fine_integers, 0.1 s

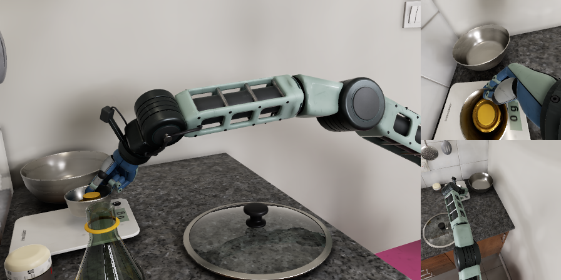R 422 876 68, -7 78 -63, 90 -22 -37, 0, tips 13 33 104, 19 43 106, 6 45 105, -8 35 47, -18 35 43. Camera -323 904 368, 90 -34 -28, -37 -93 -4
42204,87621,6753,-19253,-12662,-5245,0,1279,3328,10395,1878,4265,10559,579,4452,10516,-829,3518,4700,-1827,3473,4269

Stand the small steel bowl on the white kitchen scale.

42269,88999,5208,-19135,-12687,-5282,21,1735,5364,9434,1622,3122,10050,465,3461,9998,-908,3596,4705,-1775,3395,4347
